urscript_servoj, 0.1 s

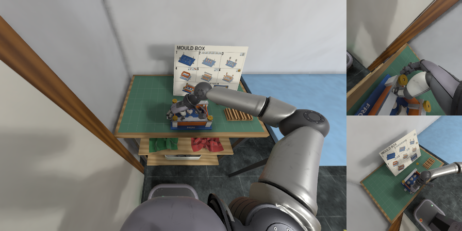R joints 98 47 77 105 -63 -51 -41, 450 -19 866, 0 0 -100, 2 100 0, 38, tips 13 15 104, 20 63 105, 6 69 106, -8 34 55. Torso joints 689. Base. Head 0 54. Camera 123 -1 1352, 58 0 -81, 0 -100 0
servoj([1.7044, 0.8200, 1.3469, 1.8348, -1.1021, -0.8983, -0.7212])
rq_move(135)
set_thumb([0.013, 0.015, 0.104])
set_index([0.020, 0.063, 0.105])
set_middle([0.006, 0.069, 0.106])
set_ring([-0.008, 0.034, 0.055])
set_torso([0.689])
set_base([0.000, 0.000, 0.0000])
set_head([-0.0009, 0.9494])

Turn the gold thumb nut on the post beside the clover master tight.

servoj([1.7024, 0.7829, 1.3473, 1.7984, -1.0954, -0.8948, -0.7216])
rq_move(134)
set_thumb([0.012, 0.014, 0.104])
set_middle([0.006, 0.067, 0.106])
set_ring([-0.008, 0.034, 0.054])
set_base([0.000, 0.000, -0.0004])
